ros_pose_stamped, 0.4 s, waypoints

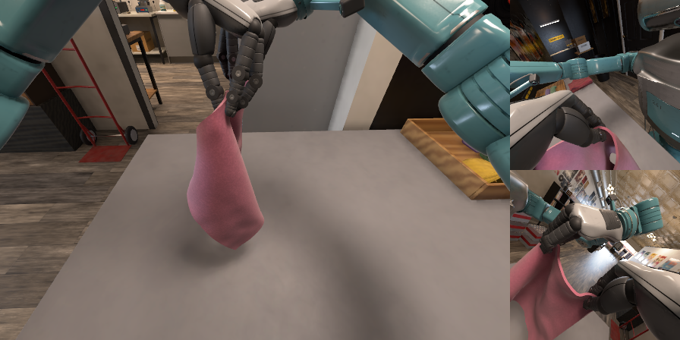R 551 33 1163, -5 31 -95, -15 94 31, 0, tips 18 39 126, 22 51 126, 7 48 125. L 419 32 1177, -38 2 -93, 5 100 0, 0, tips 15 -37 125, 22 -49 125, 4 -48 125. Base. Head 0 43. Camera 186 0 1285, 73 0 -68, 0 -100 0
right_pose: {position: {x: 0.5513, y: 0.0330, z: 1.1628}, orientation: {x: 0.078, y: -0.984, z: -0.157, w: 0.013}}
right_gripper: {position: 0.0000}
right_thumb: {thumb_x: 0.0176, thumb_y: 0.0393, thumb_z: 0.1256}
right_index: {index_x: 0.0219, index_y: 0.0510, index_z: 0.1259}
right_middle: {middle_x: 0.0073, middle_y: 0.0480, middle_z: 0.1254}
left_pose: {position: {x: 0.4190, y: 0.0319, z: 1.1768}, orientation: {x: -0.024, y: -0.981, z: -0.007, w: 0.192}}
left_gripper: {position: 0.0000}
left_thumb: {thumb_x: 0.0150, thumb_y: -0.0371, thumb_z: 0.1255}
left_index: {index_x: 0.0223, index_y: -0.0492, index_z: 0.1253}
left_middle: {middle_x: 0.0036, middle_y: -0.0480, middle_z: 0.1246}
base: {forward: 0.0000, left: 0.0000, turn_left: 0.000}
head: {pan: 0.000, tilt: 0.749}

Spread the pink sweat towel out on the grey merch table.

right_gripper: {position: 0.0001}
right_thumb: {thumb_x: 0.0189, thumb_y: 0.0758, thumb_z: 0.1067}
right_index: {index_x: 0.0187, index_y: 0.0267, index_z: 0.1133}
right_middle: {middle_x: 0.0048, middle_y: 0.0373, middle_z: 0.1183}
left_pose: {position: {x: 0.4190, y: 0.0319, z: 1.1769}, orientation: {x: -0.024, y: -0.981, z: -0.007, w: 0.192}}
left_thumb: {thumb_x: 0.0189, thumb_y: -0.0736, thumb_z: 0.1076}
left_index: {index_x: 0.0175, index_y: -0.0261, index_z: 0.1129}
left_middle: {middle_x: 0.0052, middle_y: -0.0377, middle_z: 0.1189}
base: {forward: -0.0002, left: 0.0002, turn_left: 0.000}
